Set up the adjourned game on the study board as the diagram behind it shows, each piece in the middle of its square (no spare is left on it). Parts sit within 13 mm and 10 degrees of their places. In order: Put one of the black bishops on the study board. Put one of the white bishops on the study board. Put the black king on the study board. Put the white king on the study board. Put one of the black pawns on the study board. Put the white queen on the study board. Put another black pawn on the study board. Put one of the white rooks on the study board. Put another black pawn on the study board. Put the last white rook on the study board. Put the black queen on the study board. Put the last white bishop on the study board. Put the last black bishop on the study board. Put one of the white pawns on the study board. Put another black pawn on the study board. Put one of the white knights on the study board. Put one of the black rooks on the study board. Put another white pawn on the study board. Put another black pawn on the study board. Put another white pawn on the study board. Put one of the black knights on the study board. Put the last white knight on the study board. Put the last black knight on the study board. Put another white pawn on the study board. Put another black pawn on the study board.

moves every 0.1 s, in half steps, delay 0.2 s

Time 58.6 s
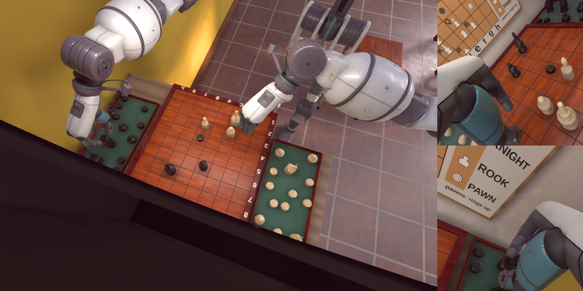C568 R411651321490599504446498416012t522536653i524580655m509555585e469620446 L531657330499600499576501565015t521466654i523417654m509446593e664622316

R608488480 L595520469502504501500e611472505
R608498480501498498500 L595524469503504499500e612468509
R608500478501498498500 L595520469501504498500e608462512
R608510480501496498500 L594522470500504500500e607456516
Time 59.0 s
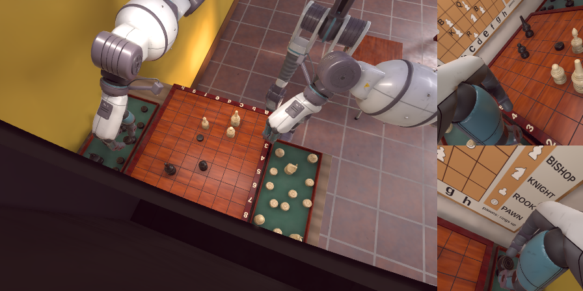C568 R433648317491599506448500415012t522536653i524580655m509555585e473624445 L550661324499600499578501563015t521466654i523417654m509446593e686616317

R607524482 L593526472500506500500
R605534481 L587526472
R594546481502498501500 L578524473500504500500
R580562485 L568526478
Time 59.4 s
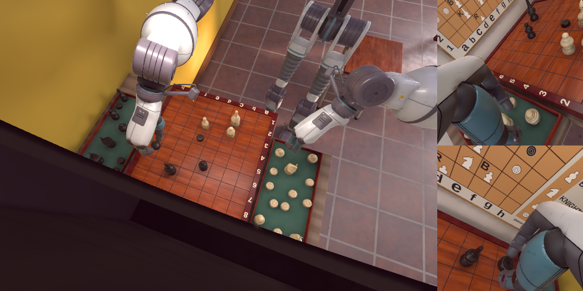C568 R455651313491599505449500414012t522536653i524580655m509555585e479630443 L569666318500600499580501560015t521466654i523417654m509446593e707608321

R557572491501498498500e527528501 L556526480
R537578492 L543526486503502499500
R518576498 L531524490
R509570499500500500500 L521520495
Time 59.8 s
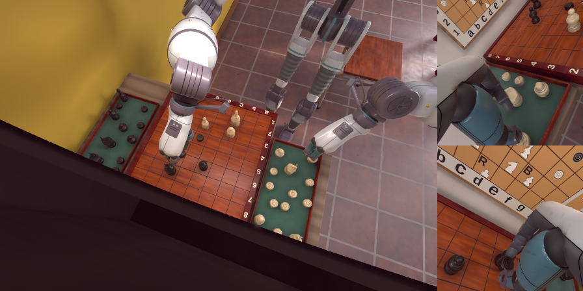C568 R470665310491599506450501413012t522536653i524580655m509555585e485636442 L583671313500600499581501558015t521466654i523417654m509446593e719601324

R503548499 L512514496
R500524500 L505506498
hold
hold
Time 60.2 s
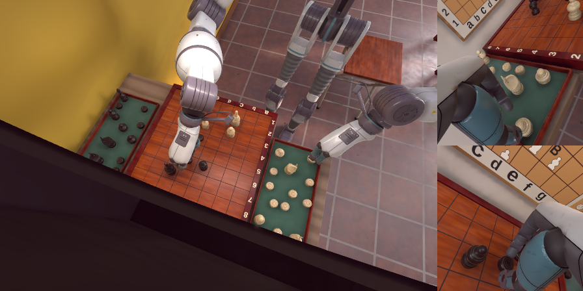C568 R471675310491599506450501413012t522536653i524580655m509555585e488639443 L586674313500600500581500558015t521466654i523417654m509446593e721600326

hold
R500510500 L500516500
R499520502 L500530500
R499526502 L500538500
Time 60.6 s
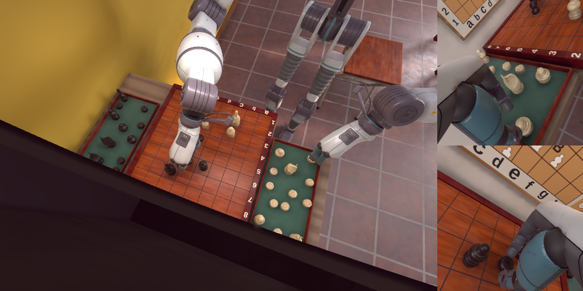C568 R471676310491599505450500413012t522536653i524580655m509555585e488639444 L586675313500600500581500558015t521466654i523417654m509446593e721601326

R498522499 L498532499497500501500e496510501
R498514499 L498524499e496506501
R499512502 L500518500
R500502500
